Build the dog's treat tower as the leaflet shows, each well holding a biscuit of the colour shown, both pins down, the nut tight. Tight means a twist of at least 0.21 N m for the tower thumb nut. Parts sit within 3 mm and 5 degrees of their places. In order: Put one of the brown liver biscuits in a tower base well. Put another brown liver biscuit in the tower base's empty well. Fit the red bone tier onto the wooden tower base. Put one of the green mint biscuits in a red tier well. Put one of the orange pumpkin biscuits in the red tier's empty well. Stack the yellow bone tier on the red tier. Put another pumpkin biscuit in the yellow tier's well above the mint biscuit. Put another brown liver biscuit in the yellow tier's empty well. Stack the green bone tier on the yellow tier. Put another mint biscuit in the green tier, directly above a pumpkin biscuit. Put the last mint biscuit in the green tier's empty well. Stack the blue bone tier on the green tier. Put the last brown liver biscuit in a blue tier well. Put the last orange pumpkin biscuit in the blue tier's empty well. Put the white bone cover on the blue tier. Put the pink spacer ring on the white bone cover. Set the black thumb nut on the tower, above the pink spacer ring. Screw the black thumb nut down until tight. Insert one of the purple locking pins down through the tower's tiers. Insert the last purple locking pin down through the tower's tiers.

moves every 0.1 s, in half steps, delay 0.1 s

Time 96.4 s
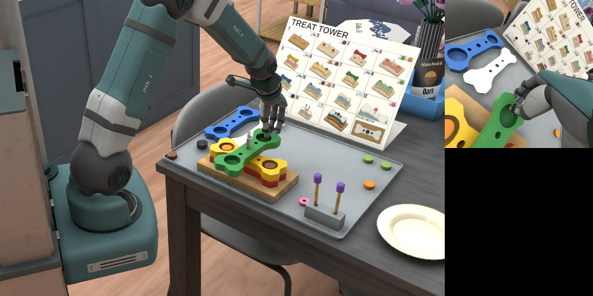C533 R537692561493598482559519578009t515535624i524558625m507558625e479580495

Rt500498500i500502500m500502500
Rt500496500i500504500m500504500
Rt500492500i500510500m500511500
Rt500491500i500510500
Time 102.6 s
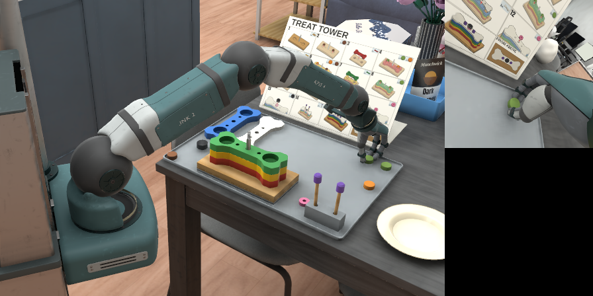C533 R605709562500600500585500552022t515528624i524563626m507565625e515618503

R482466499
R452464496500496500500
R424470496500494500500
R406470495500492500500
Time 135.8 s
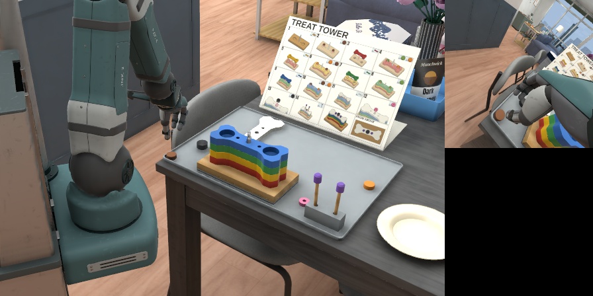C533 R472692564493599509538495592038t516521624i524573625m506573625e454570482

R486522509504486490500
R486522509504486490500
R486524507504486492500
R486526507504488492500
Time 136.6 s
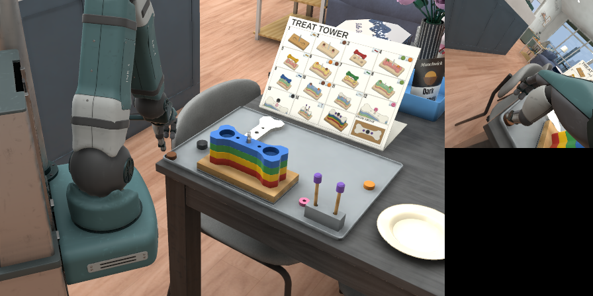C533 R467703567503599513521487597039t516520624i524574625m506573625e456574495

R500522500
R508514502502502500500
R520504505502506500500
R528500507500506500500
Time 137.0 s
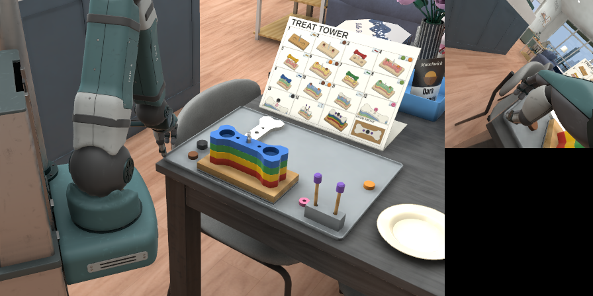C533 R468707567503599514522486597039t516520624i524574625m506573625e457576500

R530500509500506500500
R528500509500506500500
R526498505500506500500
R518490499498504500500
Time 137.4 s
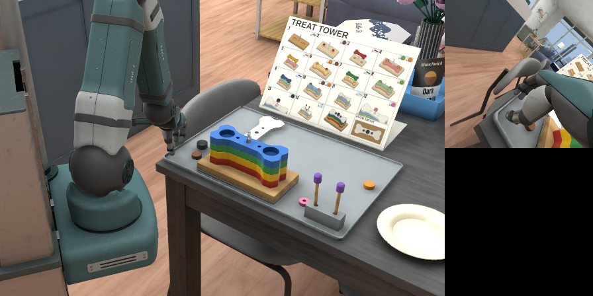C533 R473707569504599514526486596039t516520624i524574625m506573625e459577501

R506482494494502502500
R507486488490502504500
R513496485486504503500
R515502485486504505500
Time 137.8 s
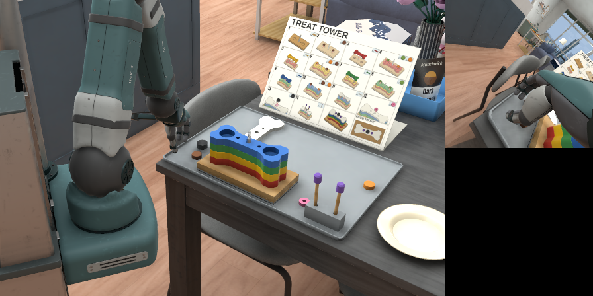C533 R476705567502600508529492595039t516520624i524574625m506573625e459576498

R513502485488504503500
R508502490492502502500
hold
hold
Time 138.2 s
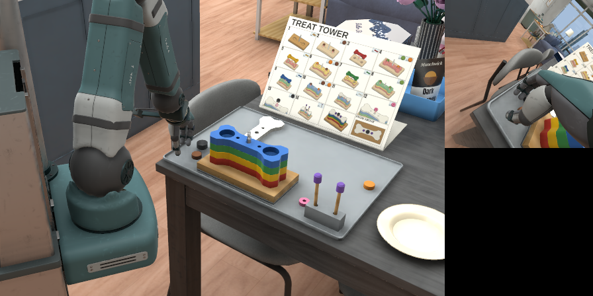C533 R478705565500600500531500595039t516520624i524574625m506573625e459575496

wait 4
R498500500
hold
hold
R506490502504502500500
R514480507508504498500
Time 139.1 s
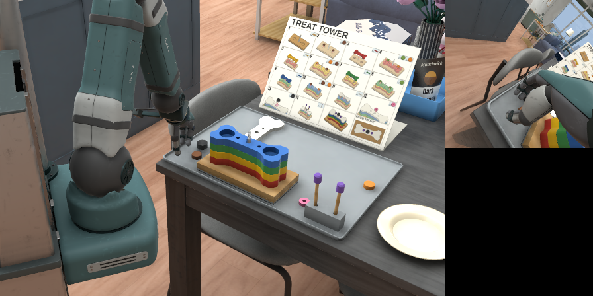C533 R478705565500600501531499595039t516520624i524574625m506573625e459575496

R525480511516504495500
R535486516524506491500
R541490518529508489500
R543492518529508489500
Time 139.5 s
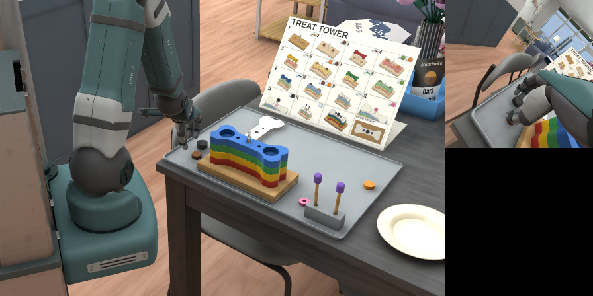C533 R484701568505599514535485592039t516520624i524574625m506573625e460575495

R539494518527508489500
R535496516525506489500
R525504511516504491500
R516514505510502494500
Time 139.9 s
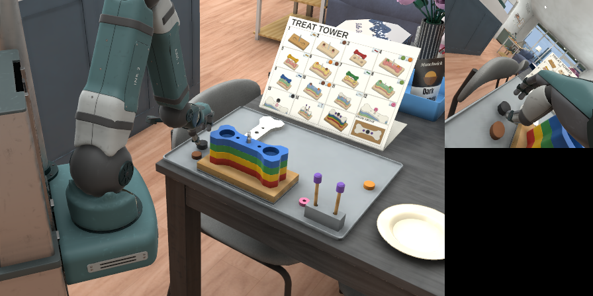C533 R492700572514594532538466586039t516520624i524574625m506573625e464577500

R508512502
hold
hold
hold
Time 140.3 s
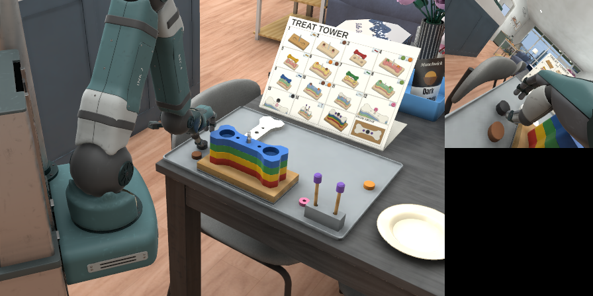C533 R493702573515593534537462585039t516520624i524574625m506573625e467580503

hold
R506510494500502500500
R512520491500504500500
R510526493
R502522496
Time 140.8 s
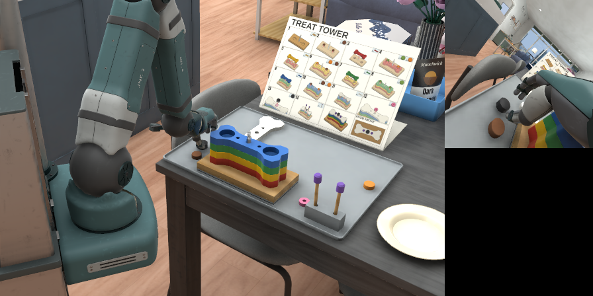C533 R495704572516593534539463584039t516520624i524574625m506573625e468581505

R492514494
R486506491500498500500
R483502487
R481500487500498500500
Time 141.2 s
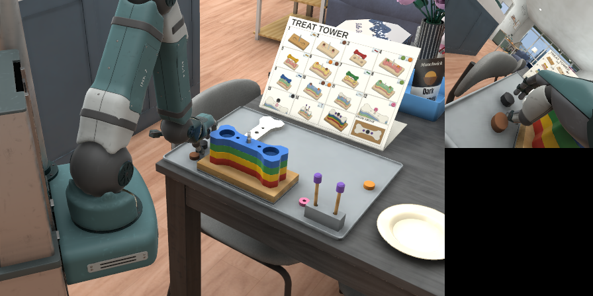C533 R494707571516593534538462584038t516520624i524574625m506573625e469583508

R483498489500498500500
R484496491500498500500
R492488496
R500478500
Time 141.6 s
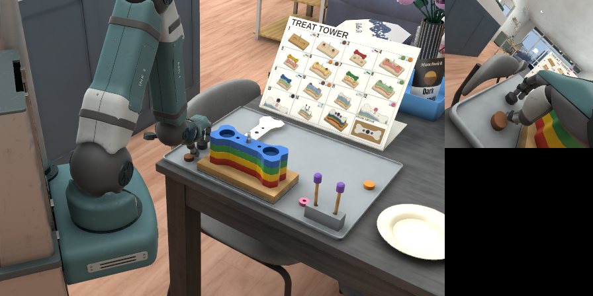C533 R490707569515593535537462585038t516520624i524574625m506573625e468582507

R502474502
R502478502
R500488500
hold
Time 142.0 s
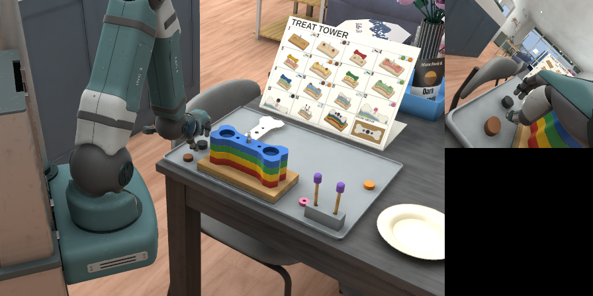C533 R490702569515593535537462585038t516520624i524574625m506573625e466579502

hold
hold
hold
R496500496494500502500
R492500492488498505500
